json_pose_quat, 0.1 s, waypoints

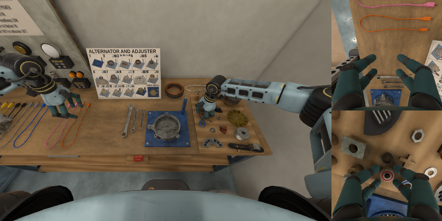R 502 -216 18, 0 0 -100, -92 -39 0, 27, tips 19 -22 131, 19 21 131, -19 22 131, -19 -22 131. L 425 417 158, 0 0 -100, 100 1 0, 44, tips 19 30 131, 19 -30 131, -19 -30 131, -19 30 131. Base. Head 0 54. Camera 126 1 579, 58 0 -81, 0 -100 0
{"right": {"position": [0.502, -0.216, 0.018], "rotation": [0.001, -0.833, 0.554, 0.002], "gripper": 0.027, "thumb": [0.019, -0.022, 0.131], "index": [0.019, 0.021, 0.131], "middle": [-0.019, 0.022, 0.131], "ring": [-0.019, -0.022, 0.131]}, "left": {"position": [0.425, 0.417, 0.158], "rotation": [0.001, 0.704, 0.710, 0.000], "gripper": 0.044, "thumb": [0.019, 0.030, 0.131], "index": [0.019, -0.030, 0.131], "middle": [-0.019, -0.030, 0.131], "ring": [-0.019, 0.030, 0.131]}, "base": [0.000, 0.000, 0.000], "head": [0.001, 0.950]}

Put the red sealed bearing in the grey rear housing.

{"right": {"position": [0.502, -0.216, 0.019], "rotation": [0.000, -0.832, 0.554, -0.001], "gripper": 0.021, "thumb": [0.019, -0.016, 0.131], "index": [0.019, 0.016, 0.131], "middle": [-0.019, 0.017, 0.131], "ring": [-0.019, -0.016, 0.131]}, "left": {"position": [0.425, 0.416, 0.159], "rotation": [-0.002, 0.702, 0.712, 0.000]}, "base": [0.000, 0.000, -0.001], "head": [0.000, 0.950]}
